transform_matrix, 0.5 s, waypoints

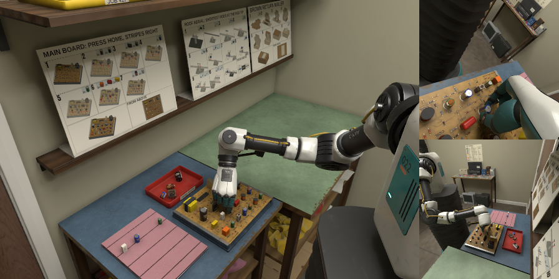R 354 -367 20, 0 1 -100, -3 100 1, 3, tips 17 34 124, 16 59 125, 7 45 62, -10 43 56, -22 42 51. Base. Camera 303 387 735, 13 -85 -52, -99 -16 1
matrix: -0.999 -0.034 0.002 0.354 -0.034 0.999 0.014 -0.367 -0.002 0.014 -1.000 0.020; gripper: 0.003; thumb: 0.017 0.034 0.124; index: 0.016 0.059 0.125; middle: 0.007 0.045 0.062; ring: -0.010 0.043 0.056; little: -0.022 0.042 0.051
base: 0.000 0.000 0.000

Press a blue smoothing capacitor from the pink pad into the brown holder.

matrix: -0.999 -0.034 0.002 0.354 -0.034 0.999 0.014 -0.367 -0.002 0.014 -1.000 0.026; gripper: 0.013; thumb: 0.017 0.026 0.125; index: 0.016 0.067 0.126; middle: 0.007 0.045 0.064; ring: -0.010 0.042 0.058; little: -0.022 0.041 0.052
